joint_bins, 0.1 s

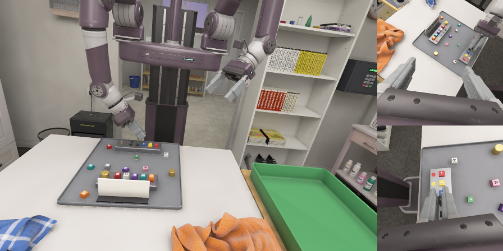R joints 8 50 58 82 88 36 -17, 292 -90 73, -7 60 -79, 99 13 1, 13. L joints 26 27 25 126 88 43 3, 368 166 286, 30 -61 -73, -90 -43 -1, 94. Torso joints 902. Base. Camera 1004 2 433, -91 11 -39, 7 99 13

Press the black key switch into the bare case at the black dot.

140 130 127 128 124 127 127 1 128 128 128 128 128 128 128 255 128 128 128 128
